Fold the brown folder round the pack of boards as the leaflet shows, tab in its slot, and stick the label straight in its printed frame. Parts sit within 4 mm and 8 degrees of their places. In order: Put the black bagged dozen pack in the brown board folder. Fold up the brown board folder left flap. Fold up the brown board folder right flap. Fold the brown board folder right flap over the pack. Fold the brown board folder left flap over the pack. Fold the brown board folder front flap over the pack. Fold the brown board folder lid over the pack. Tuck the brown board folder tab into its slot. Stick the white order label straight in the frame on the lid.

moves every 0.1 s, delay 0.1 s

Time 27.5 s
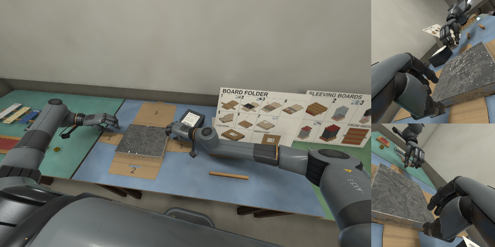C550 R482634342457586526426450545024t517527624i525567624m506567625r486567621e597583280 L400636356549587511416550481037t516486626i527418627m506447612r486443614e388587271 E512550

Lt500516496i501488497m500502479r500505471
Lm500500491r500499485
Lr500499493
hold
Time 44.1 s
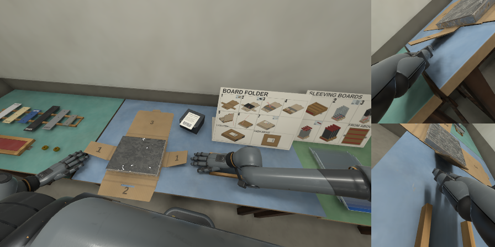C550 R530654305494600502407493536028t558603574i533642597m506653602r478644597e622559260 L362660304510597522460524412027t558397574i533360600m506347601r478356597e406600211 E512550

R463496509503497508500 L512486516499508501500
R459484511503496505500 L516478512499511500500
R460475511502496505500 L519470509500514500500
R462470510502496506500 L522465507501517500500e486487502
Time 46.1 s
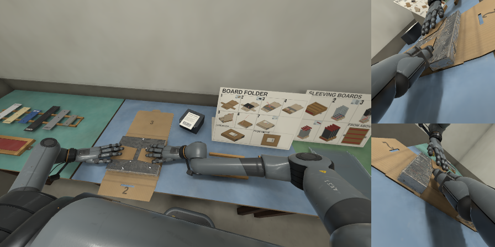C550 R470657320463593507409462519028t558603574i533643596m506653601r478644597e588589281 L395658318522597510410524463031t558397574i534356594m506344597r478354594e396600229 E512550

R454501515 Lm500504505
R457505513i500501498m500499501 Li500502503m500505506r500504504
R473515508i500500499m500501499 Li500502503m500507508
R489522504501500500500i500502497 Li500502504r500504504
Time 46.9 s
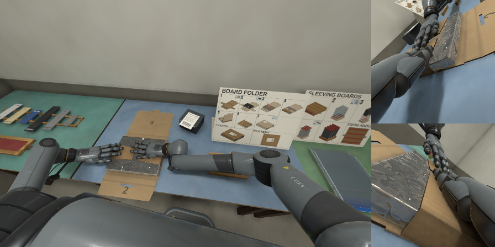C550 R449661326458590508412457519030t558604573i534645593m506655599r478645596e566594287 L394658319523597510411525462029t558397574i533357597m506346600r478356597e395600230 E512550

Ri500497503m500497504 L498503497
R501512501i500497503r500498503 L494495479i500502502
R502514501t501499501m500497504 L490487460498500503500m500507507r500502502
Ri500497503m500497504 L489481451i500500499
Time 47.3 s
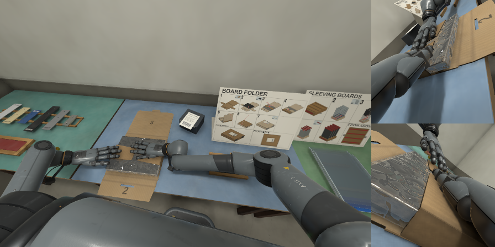C550 R449661326457590508412456519030t559603574i534645594m506655599r478645596e566594286 L393656312522597510411524462026t558397574i533359598m506350604r478358600e396599226 E512550

R503516501i500497502m500496505r500499501 L490479451i500499498m500499500r500498497
Ri500497502 L491485454i500498498m500496496e509481464
R503517501i500497501m500495505 L492492454500501499500m500495495r500498498e511483468
R503518501t500499500i500498501r500498502 L493500453500501497500m500496496e514487472
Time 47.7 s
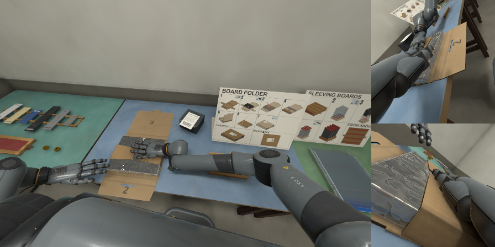C550 R449661327457590508412456519030t559603574i534645594m506654600r478645596e565594287 L389648290521597509410523462027t558397574i533357596m506350605r478357598e399592208 E512550

R503518501t499500500i500499499m500496504 L494508454500501496500
Ri500499499m500496504r500497503 L495516455501502496500
Rt499500500i500498501m500495505 L497522456501503496500
Ri500497503 L498528460501502496500
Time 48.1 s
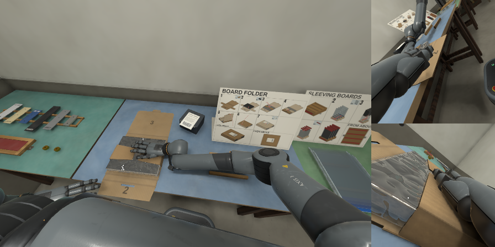C550 R449662327457590507412457519030t558603574i534645592m506654600r478645596e565593288 L388653269526596511411528465029t558397574i533357596m506347601r478356597e406588197 E512550

Ri500497504 L499533468500501496500
Rt499500501i500496505m500495506r500496504 L501538485500501497500
L502538501500500499500
Ri499496505m500494506r501496505 L501522517500501503500
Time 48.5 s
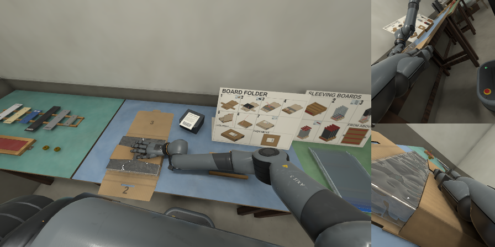C550 R449661327457590508412457519029t558603574i534644593m506654600r478645596e565593288 L388667258531594513412534467029t558397574i533357596m506347602r478356597e410591197 E512550

Ri499496506m500494507r500497504 L500499529501502506500
Rm500494507r501496505 L499478533502504510500
L498465534504505512500r500499499
Ri499495506 L500463535509504511500
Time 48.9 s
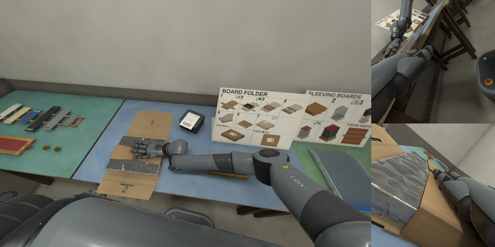C550 R449661327457590508412456519029t558603574i534644594m506654600r478645596e565594287 L388664269521597514407524472029t558397574i533357596m506347602r478358600e409593200 E512550

Rm500494507 L504466538513503508500r500497497
Ri499495506m500493507r501496505 L508469540514502506500r500497497e500500499
Ri499495507 L509471540514502504500
Rm500493507 L509477537510502501500r499494493
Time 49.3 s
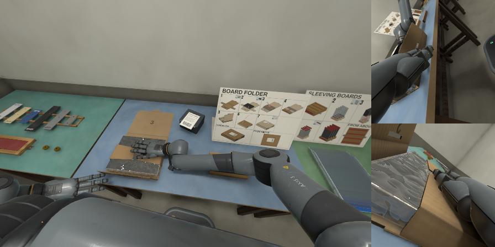C550 R449661327456590508412456519029t557603574i534644594m506653601r478645597e566594287 L390650285510595530403516481029t558397574i533357596m506347602r479361603e409591198 E512550

Rt499500501i499494508 L508487532504502498500r499495494
Rr500497504 L507498527495500495500
Ri499495506m500493508 L506505523488499493500r500496494
Ri499493508 L503509519485498494500m500499499r500499498
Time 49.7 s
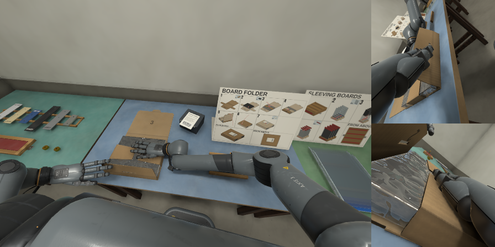C550 R449661327456590508412456519029t558603574i534644595m506653601r478645597e565594287 L394645297514594531403520483029t558397574i533357596m506347602r478354595e405593204 E512550

Rr501496504 L503510517484497496500r500501501
Ri499493508 L502510514483496499500m500499498r500502503
Ri499494507r500497502 L501510511483496500500m500501500
Rt499501500i499493508 L500510509484496499500m500500499
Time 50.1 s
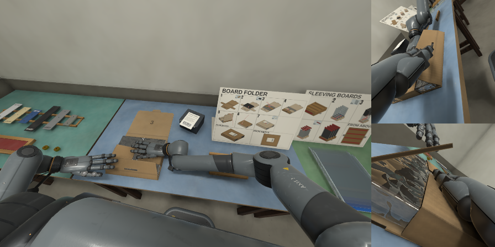C550 R449661327456589509413455519029t558603574i533644596m506653602r478644598e566595286 L396648302517598509405519476029t558397574i533357596m506345600r478355596e397594215 E512550

Ri499494506m500494506 L499510508484495499500m500502502
Ri499493507r500496503 L498510507482494499500m500502502r500501501
Rt501500500i499493506r501496504 L497509505481493499500m500502502
Rt499500500i499492507r501495504 L497508502482492498500r500501501
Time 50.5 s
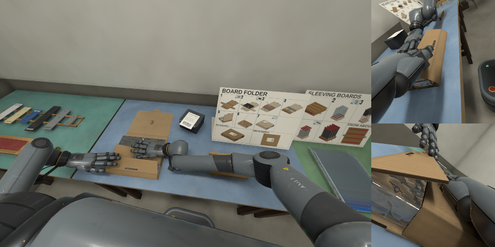C550 R449661327456589509413455519028t558603574i533644596m506652602r478643597e565595287 L396651303521597486407515467030t558397574i533357596m506344597r478355597e392593224 E512550

Rt499500500i499493506r500496504 L498507501484492498500m500504505
Rt496501500i499493506r500497504 L497505501489494499500m500505506
Rt497501500i499495504m500495506r500498503 L497505502m500505507
Ri499494505r500497504 Lm500506507
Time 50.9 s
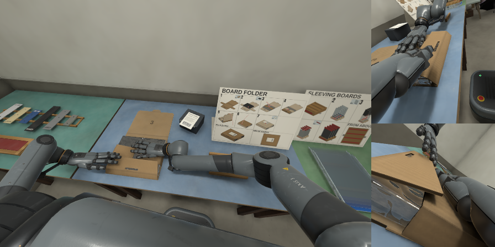C550 R449661327456589509413455519029t559603574i533644596m506653602r478643598e565595287 L396651302526593472410513459030t558397574i533357596m506343596r478355595e390593229 E512550

Rt498501501i500496503 Lm500506507
Rt500500501i499496503m500496505 Lm500506507r500502503
Ri500498501r500498503 L496505500m500506508
Rt500499500i500497501m500494506 L495505495m500507509r500503503
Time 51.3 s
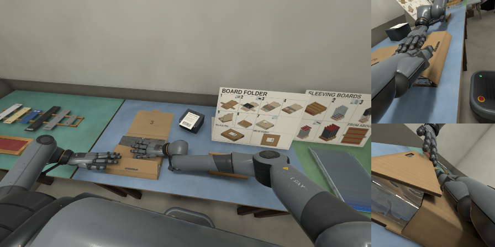C550 R449661327456589509413455519028t557604574i533644595m506653602r478644597e565595287 L396652302526593473410513459030t558397574i533357596m506344597r478354596e390593229 E512550

Rt501500500i500499500 L494506490
Ri500499499m500495505r500498502 L494506485m500510512
Ri500496502m500495505r500499502 L494506482r500504505
Rt503499501i500497502m500494506 L494506480r500504505
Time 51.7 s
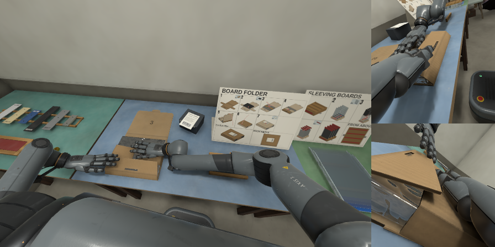C550 R448661326457590508412456519029t556604574i534645592m506654600r478645596e565594287 L395651298527593473411513457031t558397574i533357596m506343597r478351591e390593225 E512550

R503517500i500497503m500493507r501496504 L494507479
Rt503498501i500497504 L495508480m500512513r501508510
R503518501i500497505m500493507 L495507484498502503500m500512514r501509513
Rm500493507 L495506492500503504500m500512513r501510513
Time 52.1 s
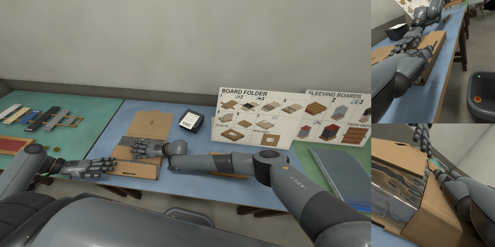C550 R448661327457590508412456519028t556604574i534644593m506653600r478645596e565594287 L394651292527592473411514456030t558397574i533357596m506344598r477350589e391591220 E512550

Rt504498501i499497505m500492508 L495505500503503504500m500511512r501510512
Ri499496505 L496504508508505505500m500510511r501512513
R504518500m500492508 L496504516512506506500m500510510
Rt504498500i499496505r501496504 L496505519514506506500m500510509r501508508
